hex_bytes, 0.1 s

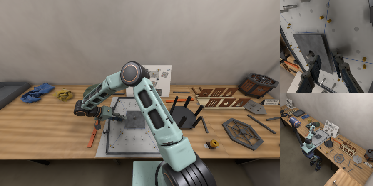R -132 607 369, 63 74 23, -76 65 -1, 32. Base. Camera 1512, 0 69 73, 100 0 0

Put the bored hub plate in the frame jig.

7DA77673E8008008009C8800800800
